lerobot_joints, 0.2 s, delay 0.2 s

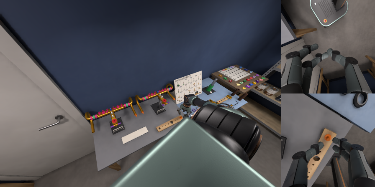R joints -17 55 58 64 -60 133, 239 -661 880, -7 -2 -100, -95 -31 7, 23, tips 0 -21 146, 12 19 147, -12 19 147. L joints -42 14 128 12 -87 -27, 193 267 944, -2 -2 -100, -81 58 0, 8, tips 0 6 144, 12 -33 146, -12 -5 145. Torso joints 932. Base. Head -38 47. Camera 114 -51 1693, 54 -42 -73, -61 -79 0
{"right_j1.pos": -17.1, "right_j2.pos": 54.6, "right_j3.pos": 58.5, "right_j4.pos": 64.4, "right_j5.pos": -59.9, "right_j6.pos": 133.3, "right_grip.pos": 18, "right_thumb_x.pos": 0.0, "right_thumb_y.pos": -20.5, "right_thumb_z.pos": 145.8, "right_index_x.pos": 11.5, "right_index_y.pos": 19.2, "right_index_z.pos": 146.5, "right_middle_x.pos": -11.5, "right_middle_y.pos": 19.2, "right_middle_z.pos": 146.9, "left_j1.pos": -41.6, "left_j2.pos": 13.9, "left_j3.pos": 128.5, "left_j4.pos": 11.7, "left_j5.pos": -86.8, "left_j6.pos": -27.1, "left_grip.pos": 6, "left_thumb_x.pos": 0.0, "left_thumb_y.pos": 5.8, "left_thumb_z.pos": 143.8, "left_index_x.pos": 11.5, "left_index_y.pos": -33.4, "left_index_z.pos": 146.5, "left_middle_x.pos": -11.5, "left_middle_y.pos": -5.0, "left_middle_z.pos": 144.8, "t1.pos": 931.8, "forward.pos": 0.0, "left.pos": 0.0, "turn_left.pos": 0.0, "pan.pos": -37.7, "tilt.pos": 47.1}

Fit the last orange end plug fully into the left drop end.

{"right_j1.pos": -15.3, "right_j2.pos": 53.7, "right_j3.pos": 57.1, "right_j4.pos": 62.8, "right_j5.pos": -60.5, "right_j6.pos": 132.9, "right_grip.pos": 18, "right_thumb_x.pos": 0.0, "right_thumb_y.pos": -20.8, "right_thumb_z.pos": 145.8, "right_index_x.pos": 11.5, "right_index_y.pos": 19.6, "right_index_z.pos": 147.1, "right_middle_x.pos": -11.5, "right_middle_y.pos": 19.9, "right_middle_z.pos": 146.9, "left_j1.pos": -41.6, "left_j2.pos": 13.8, "left_j3.pos": 128.4, "left_j4.pos": 11.6, "left_j5.pos": -86.8, "left_j6.pos": -27.1, "left_grip.pos": 6, "left_thumb_x.pos": 0.0, "left_thumb_y.pos": 5.3, "left_thumb_z.pos": 143.6, "left_index_x.pos": 11.5, "left_index_y.pos": -33.0, "left_index_z.pos": 146.4, "left_middle_x.pos": -11.5, "left_middle_y.pos": -4.5, "left_middle_z.pos": 144.6, "t1.pos": 931.8, "forward.pos": 0.1, "left.pos": 0.1, "turn_left.pos": 0.0, "pan.pos": -37.7, "tilt.pos": 47.1}
